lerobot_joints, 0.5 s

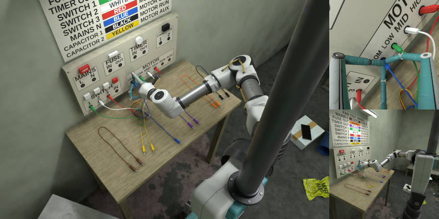R joints 85 47 -113 113 -4 -69 -79, 751 -172 102, 92 -7 -38, -38 -11 -92, 6, tips 0 -4 163, 11 4 168, -12 4 168. Torso joints 286. Base. Camera -17 295 1036, 44 -41 -80, -66 -75 1
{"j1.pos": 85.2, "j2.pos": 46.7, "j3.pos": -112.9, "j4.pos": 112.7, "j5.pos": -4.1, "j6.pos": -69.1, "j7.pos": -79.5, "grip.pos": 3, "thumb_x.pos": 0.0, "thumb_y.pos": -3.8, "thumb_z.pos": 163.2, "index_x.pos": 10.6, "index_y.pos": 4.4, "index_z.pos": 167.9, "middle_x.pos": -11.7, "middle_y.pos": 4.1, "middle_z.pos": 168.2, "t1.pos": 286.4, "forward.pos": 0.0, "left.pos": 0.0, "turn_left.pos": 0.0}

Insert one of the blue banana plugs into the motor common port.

{"j1.pos": 75.7, "j2.pos": 47.8, "j3.pos": -115.0, "j4.pos": 106.3, "j5.pos": -36.2, "j6.pos": -71.7, "j7.pos": -64.7, "grip.pos": 12, "thumb_x.pos": 0.0, "thumb_y.pos": -16.8, "thumb_z.pos": 167.8, "index_x.pos": 15.8, "index_y.pos": 9.9, "index_z.pos": 167.8, "middle_x.pos": -14.3, "middle_y.pos": 9.2, "middle_z.pos": 167.5, "t1.pos": 286.4, "forward.pos": 0.0, "left.pos": 0.0, "turn_left.pos": 0.0}
